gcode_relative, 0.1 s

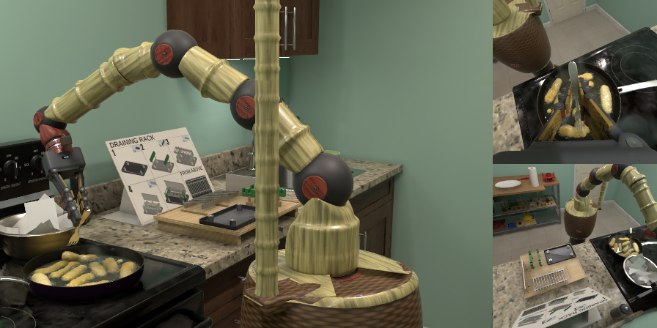R 469 392 168, -66 -3 -75, 1 100 -4, 13. Base. Camera -945 851 579, 82 -54 -20, -55 -83 0

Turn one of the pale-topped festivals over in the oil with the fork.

G91 G1 X0.8 Y1.4 Z-1.2 A-0.2 B0.4 C2.5 S0.0
